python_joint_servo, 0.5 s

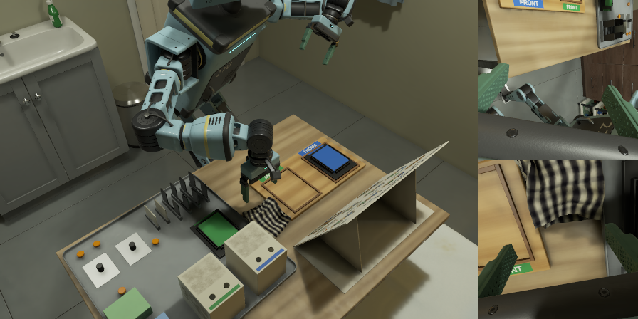R joints 114 66 -82 96 -92 93 44, 513 -419 96, 0 0 -100, -25 -97 0, 104. L joints 101 50 -46 124 -69 75 -138, 410 100 264, -1 -74 -68, -51 -58 63, 110. Torso joints 371. Base. Camera 971 -1123 1029, -43 57 -69, 82 57 -4
right.servo_j([1.983, 1.154, -1.424, 1.676, -1.609, 1.628, 0.774])
right.gripper.move(0.104)
left.servo_j([1.758, 0.866, -0.810, 2.156, -1.212, 1.317, -2.409])
left.gripper.move(0.110)
torso.move(0.371)
base.move(0.000, 0.000, 0.000)

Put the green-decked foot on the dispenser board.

right.servo_j([1.944, 1.380, -1.375, 1.560, -1.601, 1.627, 0.424])
left.servo_j([1.759, 0.866, -0.810, 2.155, -1.212, 1.318, -2.410])
